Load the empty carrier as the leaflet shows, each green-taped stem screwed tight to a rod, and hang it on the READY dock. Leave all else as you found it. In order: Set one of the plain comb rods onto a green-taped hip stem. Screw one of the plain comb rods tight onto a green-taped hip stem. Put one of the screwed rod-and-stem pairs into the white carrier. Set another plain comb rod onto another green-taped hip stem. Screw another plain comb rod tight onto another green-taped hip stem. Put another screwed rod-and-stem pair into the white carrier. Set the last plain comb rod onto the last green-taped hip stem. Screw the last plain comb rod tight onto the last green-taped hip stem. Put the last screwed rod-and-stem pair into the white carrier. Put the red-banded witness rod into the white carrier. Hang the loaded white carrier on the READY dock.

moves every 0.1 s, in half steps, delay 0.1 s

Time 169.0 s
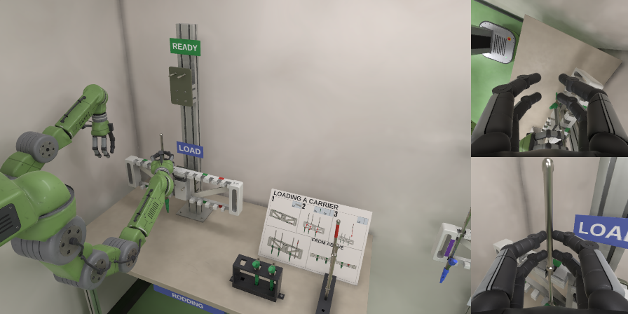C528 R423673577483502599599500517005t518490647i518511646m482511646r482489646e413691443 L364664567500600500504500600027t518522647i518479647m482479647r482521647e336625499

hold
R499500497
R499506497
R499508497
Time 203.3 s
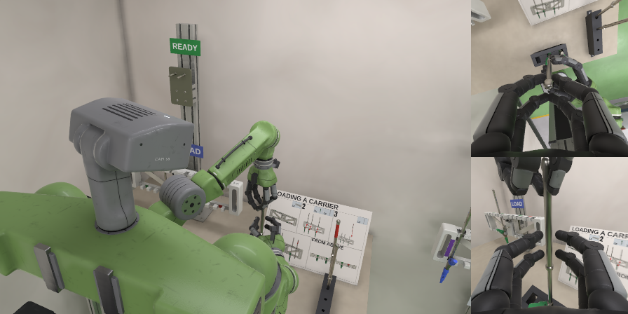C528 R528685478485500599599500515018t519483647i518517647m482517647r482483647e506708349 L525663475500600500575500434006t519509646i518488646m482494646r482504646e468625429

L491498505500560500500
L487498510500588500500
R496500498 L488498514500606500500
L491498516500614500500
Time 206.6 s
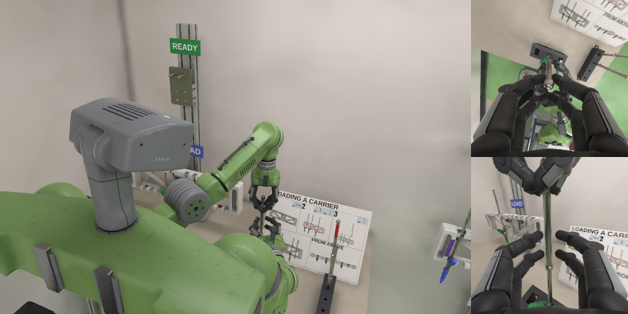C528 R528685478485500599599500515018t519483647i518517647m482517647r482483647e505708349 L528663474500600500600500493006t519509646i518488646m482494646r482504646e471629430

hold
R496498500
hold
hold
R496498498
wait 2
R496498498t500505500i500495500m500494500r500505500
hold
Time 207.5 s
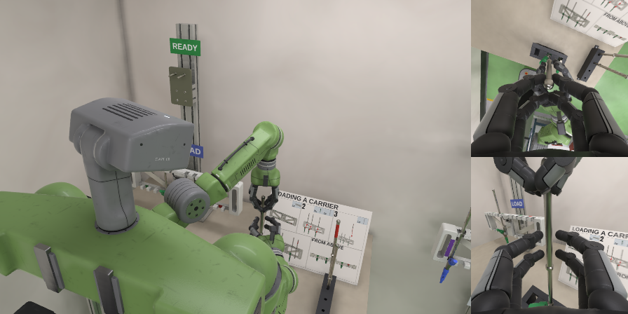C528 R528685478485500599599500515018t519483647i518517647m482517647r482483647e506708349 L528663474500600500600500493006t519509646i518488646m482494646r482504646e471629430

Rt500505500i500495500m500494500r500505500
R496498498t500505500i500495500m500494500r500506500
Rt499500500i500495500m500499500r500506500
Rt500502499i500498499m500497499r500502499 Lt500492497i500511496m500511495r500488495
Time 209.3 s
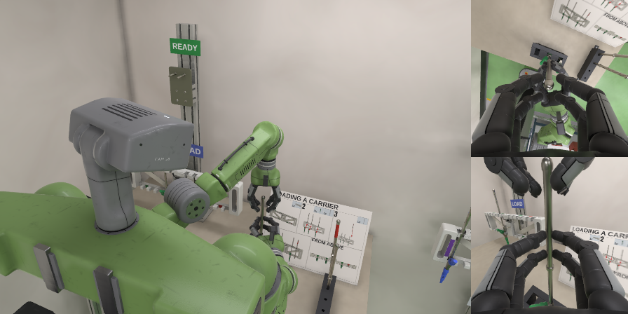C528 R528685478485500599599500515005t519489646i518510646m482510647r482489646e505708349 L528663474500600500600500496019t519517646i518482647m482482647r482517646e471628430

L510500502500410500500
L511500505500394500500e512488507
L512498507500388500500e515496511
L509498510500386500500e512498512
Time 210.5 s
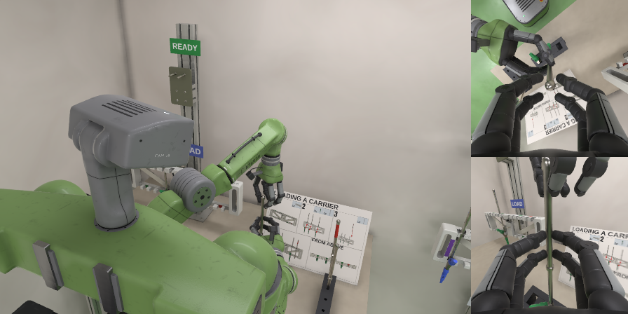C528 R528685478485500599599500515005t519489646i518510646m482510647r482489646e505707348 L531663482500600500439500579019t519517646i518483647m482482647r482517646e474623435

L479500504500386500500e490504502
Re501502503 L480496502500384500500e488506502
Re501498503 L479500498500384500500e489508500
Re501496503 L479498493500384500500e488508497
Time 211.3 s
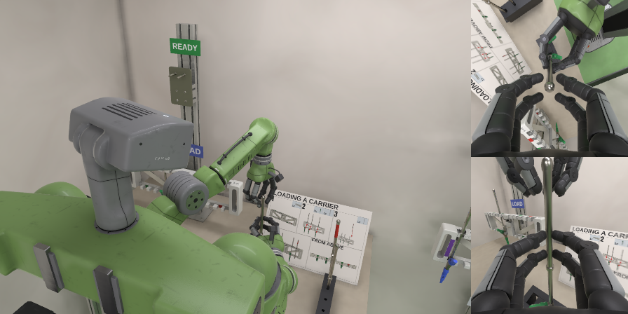C528 R528685478485500599599500515005t519489646i518510646m482510647r482489646e505708349 L524663482500600500437500423019t519517646i518483647m482482647r482517646e469626433

L492498482500384500500e494500489
L495498481499384502500e496498490
Re501498503 L499498480500386500500e501504492
L501500481500388500500e501500492
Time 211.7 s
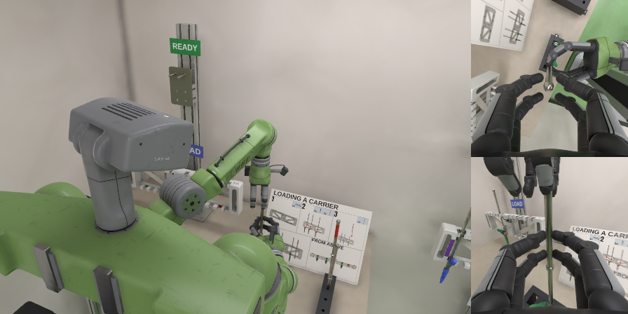C528 R528685478485500599599500515005t519489646i518510646m482510647r482489646e505708349 L523663478500600500517500401019t519517646i518483647m482482647r482517646e468626430

L504500484500402500500e502494494
L505500489500420500500e503496497
L500498494500454500500e504500502
hold
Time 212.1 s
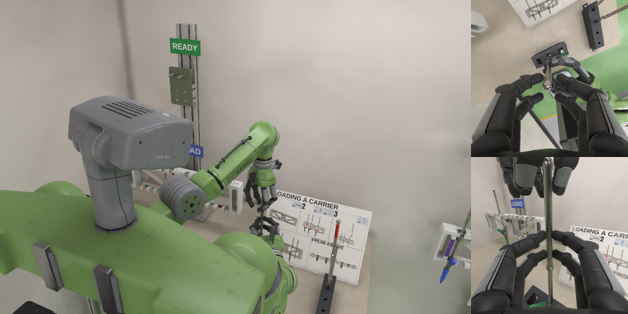C528 R528685478485500599599500515005t519489646i518510646m482510647r482489646e505707349 L525663475500600500574500432019t519517646i518483647m482482647r482517646e468626429

hold
hold
Lt500496501i500506500m500505500r500496501
hold
Lt500495500i500506500m500506500r500495500
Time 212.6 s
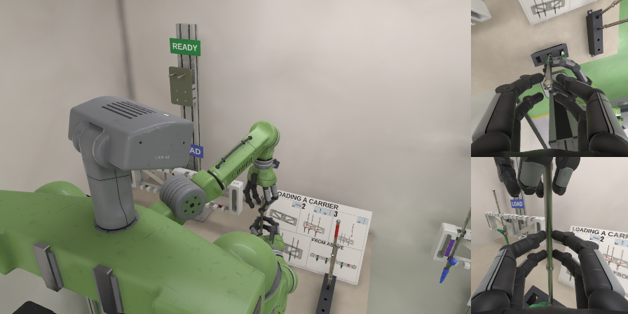C528 R528685478485500599599500515005t519489646i518510646m482510647r482489646e505707349 L525663475500600500575500434015t519516647i518485647m482484647r482516647e468626429

Lt500494500i500502500m500506500r500494500
L496500498t500494500i500501499m500506500r500494500
Rt500510496i500486494m500484493r500515494 Lt500497500m500506500r500494500
Rt500503499i500495498m500494498r500505498 Lt500500499m500506499r500494499
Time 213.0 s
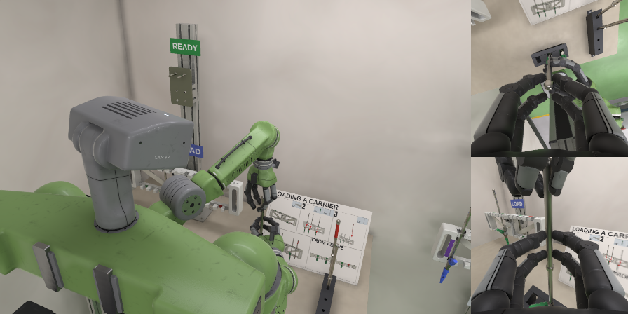C528 R528685478485500599599500515005t519489646i518510646m482510647r482489646e505707349 L525663475500600500575500434008t519511647i518486648m482490647r482511647e468626429

R498498499t500499500i500501500m500501500r500499500 L496500498t500495498i500507498m500504498r500496498
Rt500499500i500501500m500501500r500499500 Lt500491496i500513495m500509495r500491495
Rt500498500i500502500m500502500r500499500 Lt500487494i500519492m500514492r500485492
Ri500502500m500502500r500498500 Lt500487494i500519492m500515492
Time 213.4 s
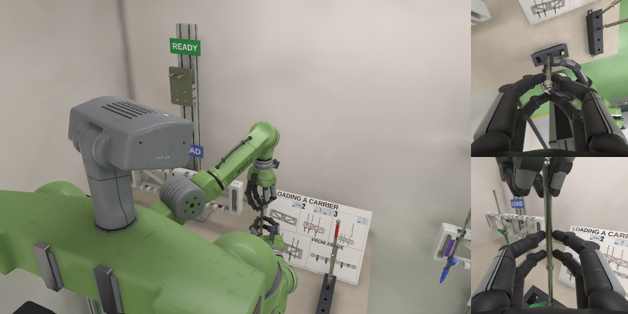C528 R528685478485500599599500515009t519487647i518512647m482512647r482487647e505707349 L525663475500600500575500434006t519509647i518487647m482494646r482506646e468626429

Rt500496500i500505500m500506500r500496500 Lm500514493
Rt500496500m500505500r500496500
hold
hold
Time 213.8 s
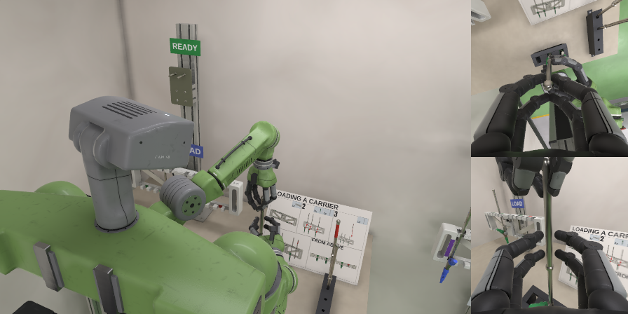C528 R528685478485500599599500515019t519482647i518517647m482518647r482483647e505707349 L525663475500600500575500434005t519509647i518488647m482495645r482506646e468626429

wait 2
L496498498501504498500
L493498501501530498500
L489498506500560500500
L489498511500588500500
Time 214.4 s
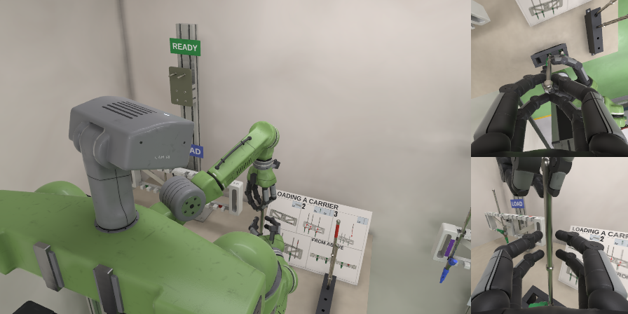C528 R528685478485500599599500515019t519482647i518517647m482518647r482483647e505707349 L524663476500600500564500423005t519509647i518488647m482495645r482506646e468627430

L490498513500606500500
L492500514500614500500
L496498516500614500500
L500498515500614500500
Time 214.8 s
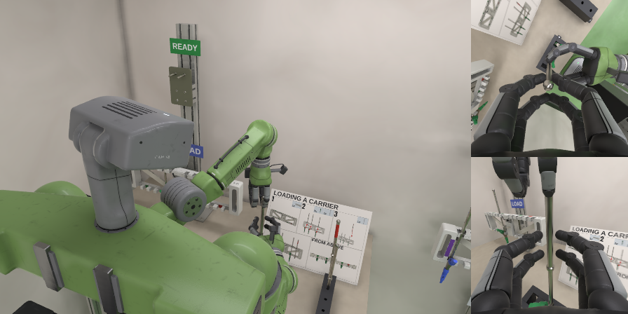C528 R528685478485500599599500515019t519482647i518517647m482518647r482483647e505707349 L523663479500600500493500400005t519509647i518488647m482495645r482506646e469629432

L503500514500616500500
L506500511500616500500
L509498510500616500500
L512498507501614498500
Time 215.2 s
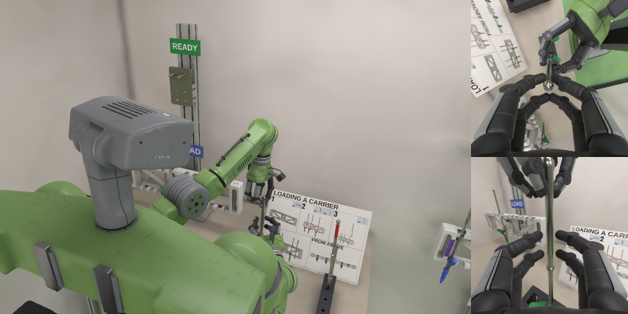C528 R528685478485500599599500515019t519482647i518517647m482518647r482483647e505707349 L525663482500600500420500440005t519509647i518488647m482495645r482506646e471628435

L514500503501614498500
L513498499500616500500
L513498495500616500500
L512498492501616498500
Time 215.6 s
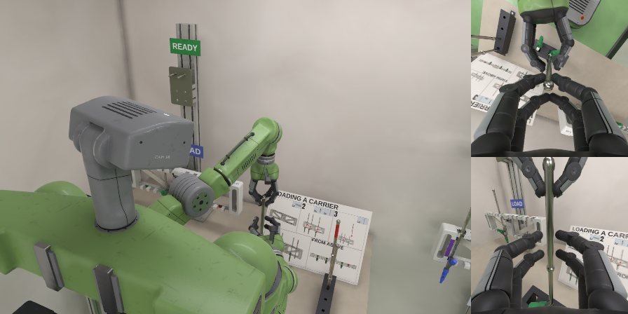C528 R528685478485500599599500515019t519482647i518517647m482518647r482483647e505707349 L528663483500600500402500519005t519509647i518488647m482495645r482506646e474628436

L509498489501616498500
L508498486500616500500
L505498483500616500500
L501498481501616498500
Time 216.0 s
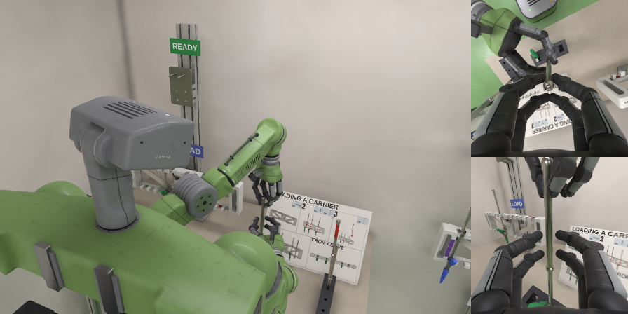C528 R528685478485500599599500515019t519482647i518517647m482518647r482483647e505707349 L531663482500600500441500581005t519509647i518488647m482495645r482506646e475629436

L497498481501614498500
L493498480500614500500
L491500481500616500500
L487500484500616500500
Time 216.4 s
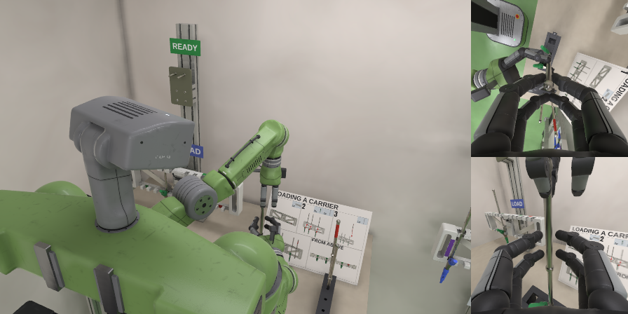C528 R528685478485500599599500515019t519482647i518517647m482518647r482483647e505707349 L532663478500600500521500598005t519509647i518488647m482495645r482506646e475629433

L485498485500616500500
L482500486500614500500
L480500490500612500500
L481498494500598500500
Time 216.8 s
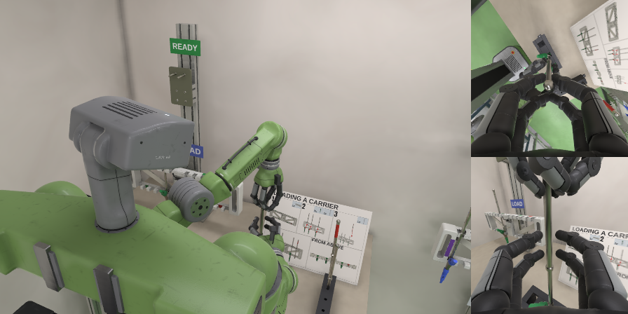C528 R528685478485500599599500515019t519482647i518517647m482518647r482483647e505707349 L530664475500600500587500548005t519509647i518488647m482495645r482506646e473629431

L482498497500580500500
L488500497500546500500
hold
L496498498
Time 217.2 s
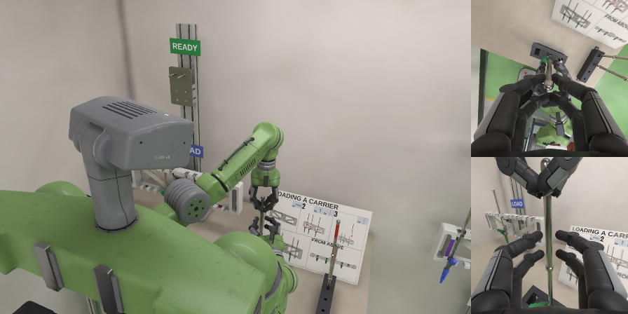C528 R528685478485500599599500515019t519482647i518517647m482518647r482483647e505707349 L527664475500600500600500493005t519509647i518488647m482495645r482506646e471629430

hold
Rt500503500i500497500m500496500r500504500
R496498500t500506500i500495500m500494500r500506500
Ri500495500m500494500
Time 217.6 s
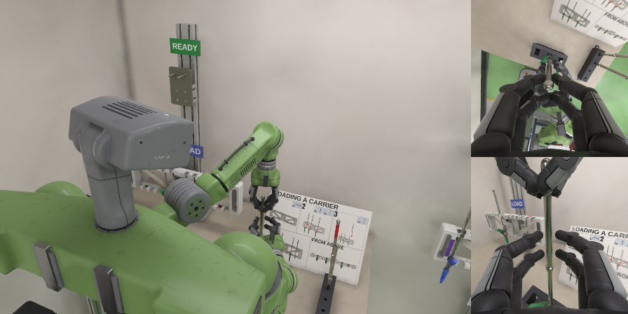C528 R528685478485500599599500515014t519485647i518515647m482515647r482485647e505707349 L527664475500600500600500493005t519509647i518488647m482495645r482506646e471629430

Rt500506500i500495500m500493500r500506500
Rt500506500i500495500m500493500r500506500
Rt500500499i500497500m500498499r500501499
Rt500506497i500492497m500490496r500509496 Lt499491496i501514494m500510495r500489495
Rt500511494i500485492m500483491r500516491 Lt500497499i500505499m500504499r500496499
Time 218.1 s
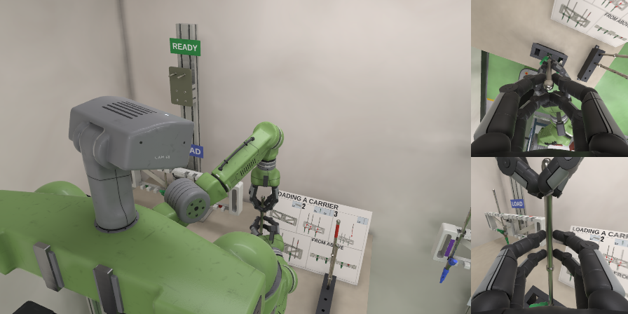C528 R528685478485500599599500515007t519488647i518511647m482511647r482488647e505707349 L528664475500600500600500493006t519509647i518488647m482495645r482506646e471629430

R496500498t500515493i500480490m500478489r500522489 Lt500501500i500499500m500499500r500501500
Lt500501500i500499500m500499500r500501500
Lt500502500i500498500m500498500r500502500
Lt500502500i500498500m500498500r500502500
Lt500505500i500495500m500493500r500507500
Lt500506499m500491500r500508500
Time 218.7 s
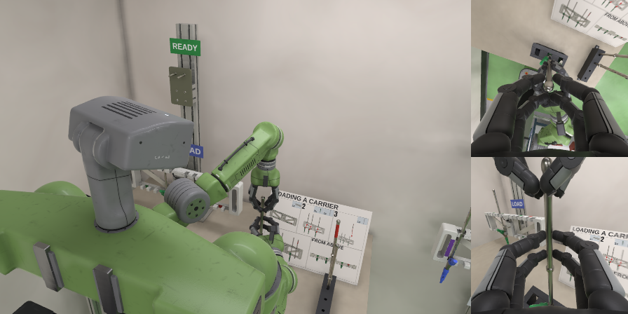C528 R528685478485500599599500515005t519489646i518511646m482510647r482490646e505707349 L527664475500600500600500493012t519512647i518485647m482492646r482509646e471629430

Li500498499r500507500
Lt500502500
hold
Lr500501500
L496498498500496500500m500499500
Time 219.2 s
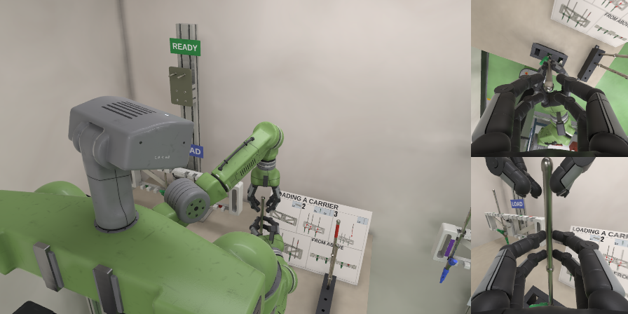C528 R528685478485500599599500515005t519489646i518511646m482510647r482490646e505707349 L527664475500600500600500493019t519518647i518482646m482484646r482516646e471629430

L501498498500470500500
L506500500500440500500
L510500502500412500500
L511498505500394500500e510490506
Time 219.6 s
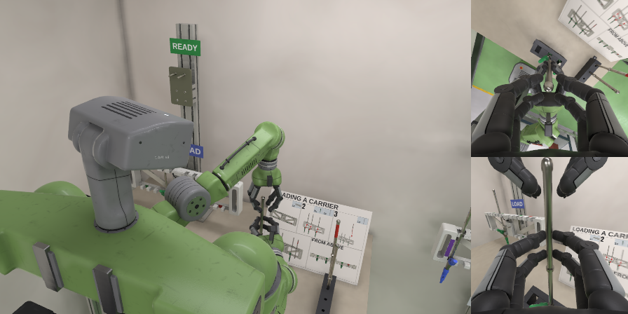C528 R528685478485500599599500515005t519489646i518511646m482510647r482490646e505707349 L529664475500600500595501532019t519518647i518482646m482483646r482517646e472626430

L512498507501386498500e511498509
Re503506503 L509498510501386498500e511496511
L505498513500386500500e508492512
L501498513500384500500e508494512
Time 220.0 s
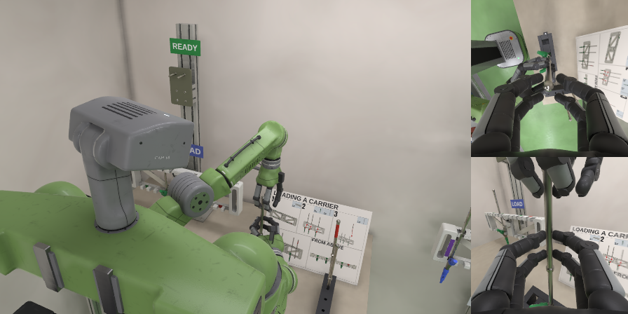C528 R528685478485500599599500515005t519489646i518511646m482510647r482490646e505708349 L532664477500600499539501592019t519518647i518482646m482483646r482517646e474625432

L498496516502384501500e504496512
Re503504503 L494500515500384500500e502496512
L491500516500386500500e499496513
L488500514500386500500e496500509
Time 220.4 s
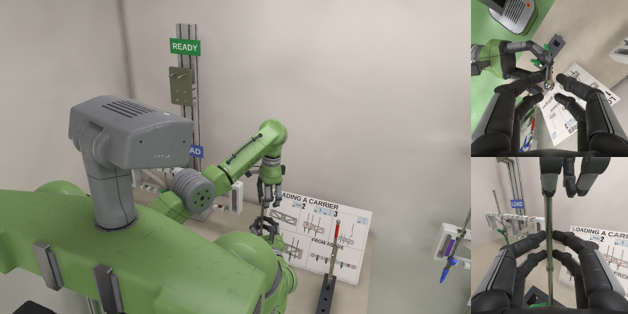C528 R528685478485500599599500515005t519489646i518511646m482510647r482490646e505708349 L531664481500600499456500590019t519518647i518482646m482483646r482517646e474623434

L485496511501386498500e494502508
L482500508500384500500e491504505
L481498505500384500500e492504503
Rr500520491e501500503 L480498502500384500500e490506502
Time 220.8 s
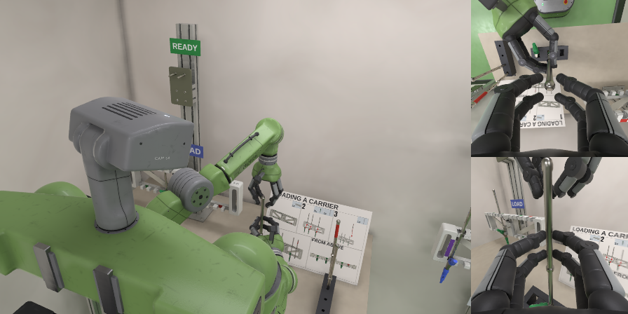C528 R528685478485500599599500515005t519489646i518511646m482510647r482490646e506708349 L529664483500600500404500527019t519518647i518482646m482483646r482517646e472624435

Re501496503 L479500498500384500500e489510500
L478498495500386500500e489506495
Re501500503 L480500490500386500500e489508495
Re501498503 L482498486500384500500e490506494
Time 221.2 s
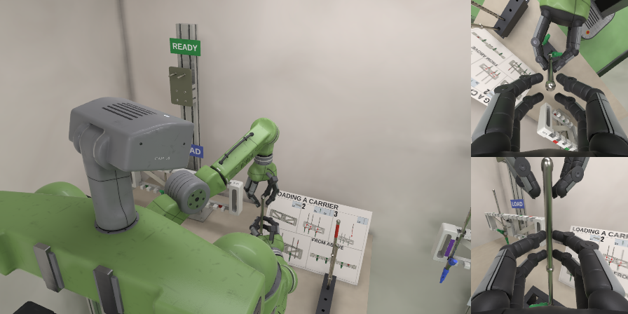C528 R528685478485500599599500515005t519489646i518511646m482510647r482490647e505708349 L525664483500600500416501446019t519518647i518482646m482483646r482517646e470626434

L485498483499384502500e492502492
Re501498503 L488500482497384501500e494504493
L492500482500386500500e495504491
Re501498503 L494500482500386500500e498504490
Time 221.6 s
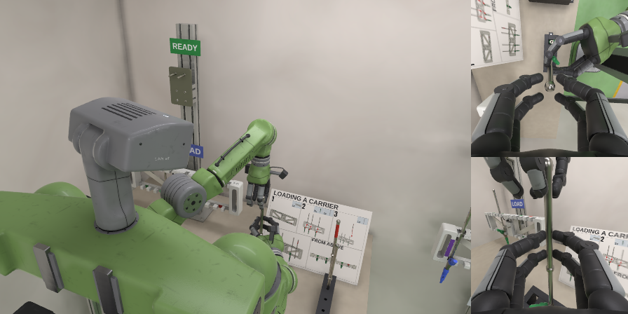C528 R528685478485500599599500515005t519489646i518511646m482510647r482490647e505708349 L523664480500600500485500401019t519518647i518482646m482483646r482517646e468627432

L499498482500384500500e500502494
L503498482500386500500e501494492
Re501506503 L504500484500402500500e502494494
L503498488500422500500
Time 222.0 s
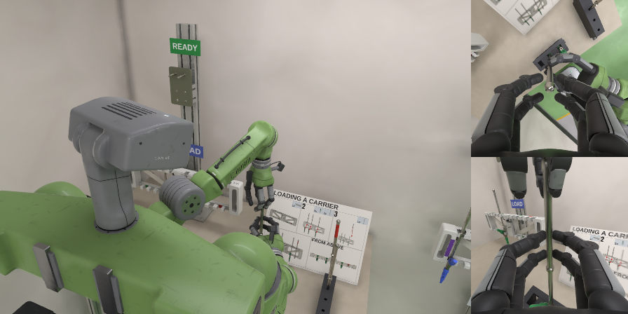C528 R528685478485500599599500515005t519489646i518511646m482510647r482490647e505708349 L524664476500600500561500421019t519518647i518482646m482483646r482517646e468626430

L500498494500454500500
hold
hold
hold
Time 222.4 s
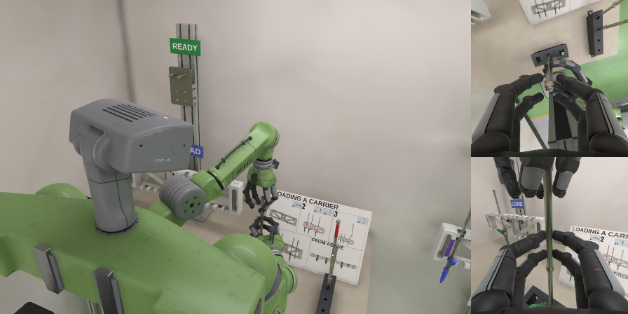C528 R528685478485500599599500515005t519489646i518511646m482510647r482490647e506708349 L525664476500600500576500434019t519518647i518482646m482483646r482517646e468626429

L497498497t500494500i500504501m500504501r500496501
L496496494
Lt500494500i500505500m500504500r500496500
Lt500494500i500506500m500506500r500494500
Lt500494500i500506500m500506500r500494500
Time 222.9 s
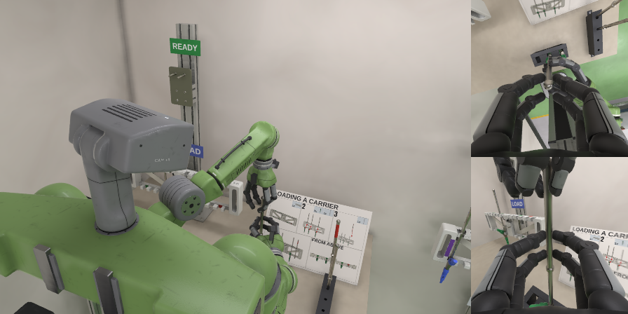C528 R528685478485500599599500515005t519489646i518511646m482510647r482490647e506708349 L525663475500600500575500434009t519511647i518486647m482487647r482513647e468626429

Rt500510495i500485493m500484492r500515493 L496500498t500499500i500501500
Rt500503499i500495498m500494498r500505498 Lt500500499i500501499m500506500r500494500
Rt500499500i500501500m500501500r500499500 L496502498t500495497i500507497m500503498r500496498
Rt500499500i500501500m500501500r500499500 Lt500490496i500514495m500509496r500491496
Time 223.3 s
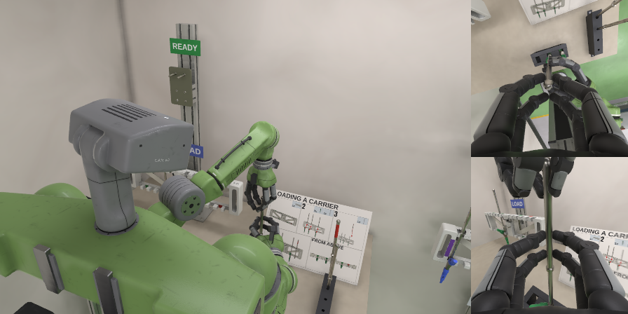C528 R528685478485500599599500515007t519488647i518512646m482511647r482488647e506708349 L525663475500600500575500434008t519510647i518486647m482493647r482507647e468626429

Rt500498500i500502500m500502500r500499500 Lt500486494i500519492m500514492r500486492
Rt500498500i500502500m500502500r500498500 Lt500486494i500520491m500515492r500485492
R496496498t500494500i500506500m500507500r500494500 Li500520491
Rt500492500i500508500m500509500r500491500
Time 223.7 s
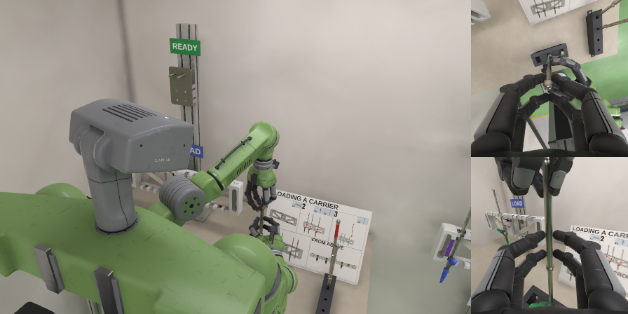C528 R528686478485500599599500515013t519485647i518514647m482514647r482486647e505708349 L525663475500600500575500434005t519509647i518487647m482494645r482505646e468626429

hold
Rm500504499r500496500
hold
hold
hold
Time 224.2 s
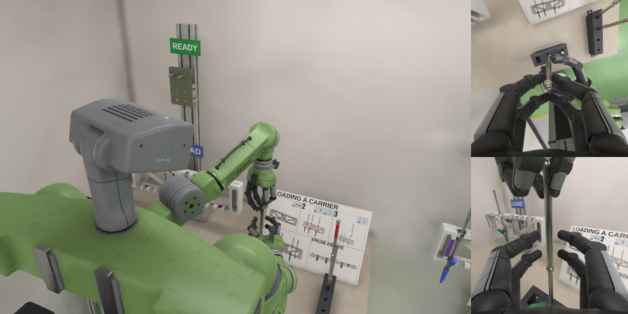C528 R528685478485500599599500515026t519479647i518521647m482521646r482479647e505708349 L525663475500600500575500434005t519509647i518488647m482494645r482505646e468626429

hold
L496500498500506500500
R498500499501496498500 L493500501500530500500
R498500499501492498500 L491500505500560500500
R500500500500484500500 L489500511500586500500
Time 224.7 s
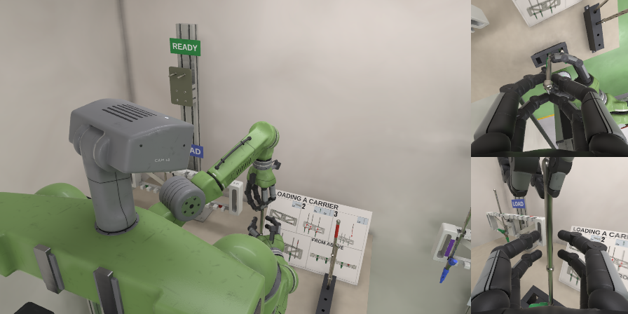C528 R528686478483500598598499517026t519479647i518521647m482521646r482479647e506708350 L524664476500600500559500419005t519509647i518487647m482494645r482505646e468627429

R500498500500478500500 L489500515500604500500
R502498501500472500500 L493500517500612500500
R504498502500466500500 L498498516498614499500
R504498502500462500500 L500500515500614500500
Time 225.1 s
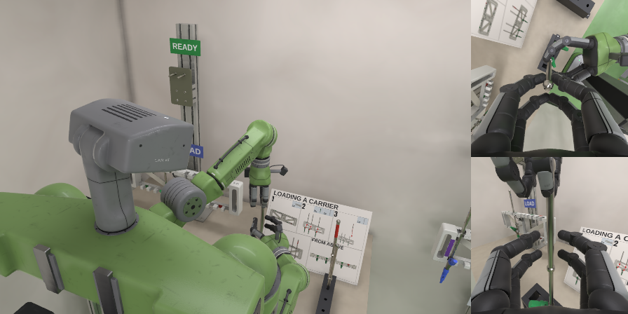C528 R528685478463500593593500537026t519478647i518521647m482522646r482479647e511708357 L523664479500600500483500401005t519509647i518487647m482494645r482505646e469629432

R504498502498460499500 L503500514500612500500
R504498502498460499500 L505500513500612500500
R502498501500460500500 L509500510501612498500
R502498501500462500500 L510498506501614498500
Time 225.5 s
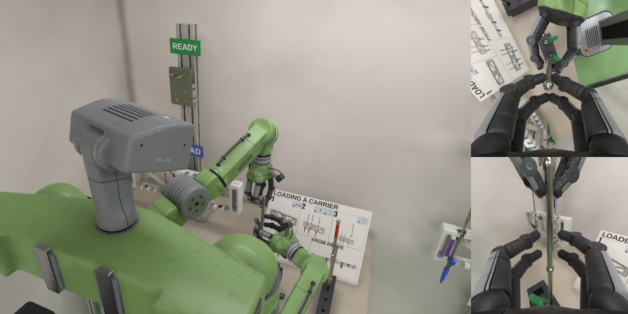C528 R528685478438500579579500562026t519478647i518521647m482522646r482479647e521705369 L525664483500600500416500445005t519509647i518488647m482494645r482505646e471629435

R501498503499464497500 L512500503500614500500
R501498503499468497500 L513500501500614500500
R499498502500474500500 L512498496501610498500
R498498499500482500500 L509498493501596498500
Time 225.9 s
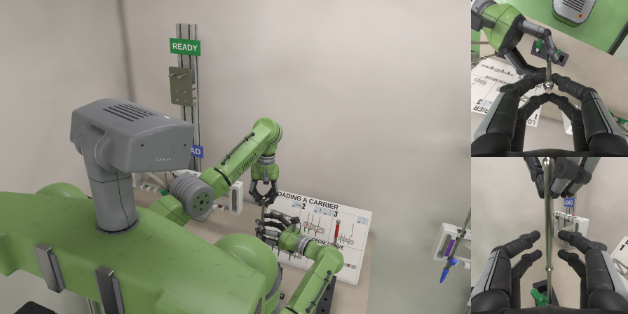C528 R529685478422500562562499578026t519478647i518521647m482522646r482479647e530699379 L529664483500600499403500525005t519509647i518488647m482494645r482505646e474629436

R496498498498488499500 L505498493502578501500
R496498498 L500498496502546501500
R496498498501498498500
hold
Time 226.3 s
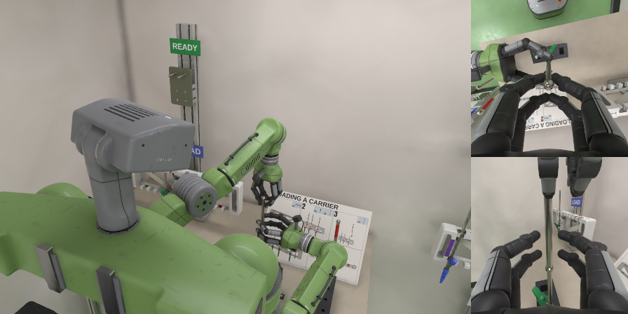C528 R529685478419500558558499581026t519478647i518521647m482522646r482479647e532698382 L530664483500600500419500558005t519509647i518487647m482494645r482505646e475629436

R496498500500500500500 L493500497
hold
hold
R497498497
R498498495t500503500i500497500m500498500r500504499
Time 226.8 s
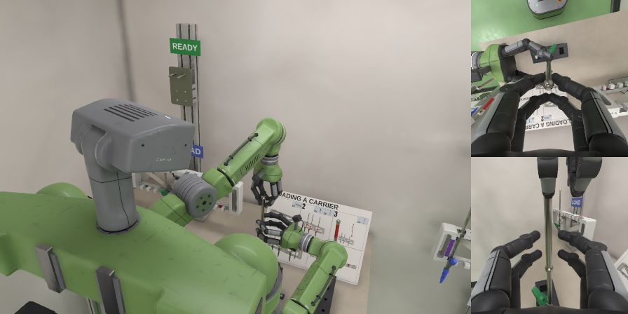C528 R529685478419500558558500581026t519478647i518521647m482522646r482479647e532698382 L530664483500600500418500558005t519509647i518487647m482494645r482505646e475629436

Rt500505500i500495500m500496500r500506499
Rt500505500i500495500m500496500r500506500
Rt500505500i500495500m500496500r500505500
Rt500505500i500495500m500496500r500504500
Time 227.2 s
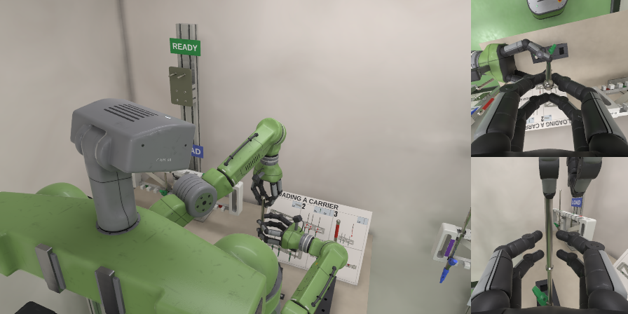C528 R529685478419500558558500581017t519483647i518517647m482518646r482484647e532698382 L530664483500600500418500558005t519509647i518487647m482494645r482505646e475629436

Rt500505500i500495500m500496500r500505500
Rt500505500i500495500m500496500r500505500
Rt500505500i500495500m500495500r500502500
Rt500500499i500499500r500499500
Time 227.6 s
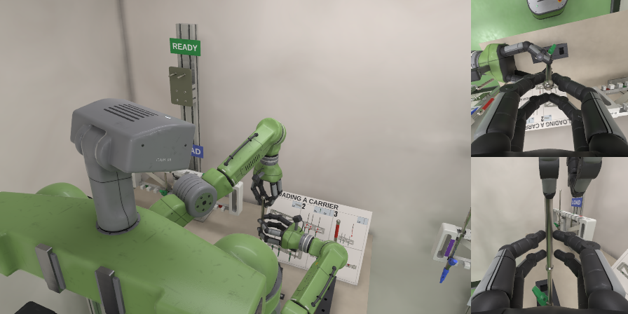C528 R529685478419500558558500581008t519488647i518512647m482514646r482488647e532698382 L530664483500600500418500558005t519509647i518487647m482494645r482505646e475629436

Rt500499499m500495500
Rt500506498i500493497m500495498r500507497 Li501521491
Rt500515495i500482492m500486493r500519492 Li501521491
Rt500521491i500473486m500477487r500528486 Li501521491
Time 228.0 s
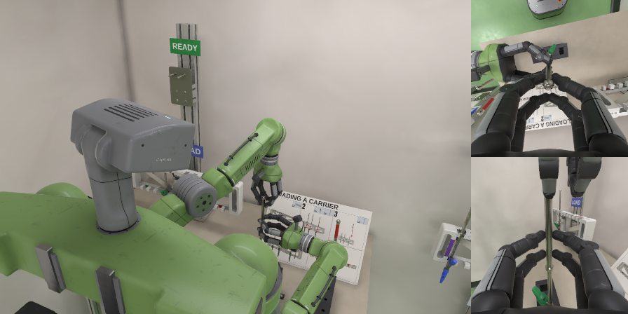C528 R529685478419500558558499581007t519488647i518511647m482511647r482488647e532698382 L530664483500600500418500558005t519509647i518487647m482494645r482505646e475629436

Rt500522489i500470484m500473485r500530484 Li501521491
Ri500470483r500528484 Li501521491
Lt499487495i502521491
Li502521491
Li502521491
L494500498i502521491
R498500499500502500500 L494500498500504500500i502521491
R496500498500514500500 L497500497500516500500i502521491
